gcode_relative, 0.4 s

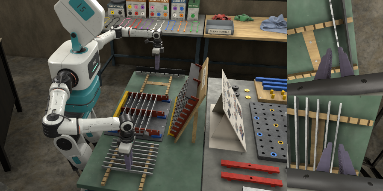R 416 -455 57, 0 0 -100, -8 -100 0, 18. L 456 506 94, 0 -1 -100, 12 99 -1, 18. Base. Camera 643 -1403 1082, -13 83 -54, 99 14 -2

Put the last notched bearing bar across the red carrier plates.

T2 G91 G1 X-0.2 Y8.9 Z-4.4 A0.2 B0.1 C1.7 S17.6
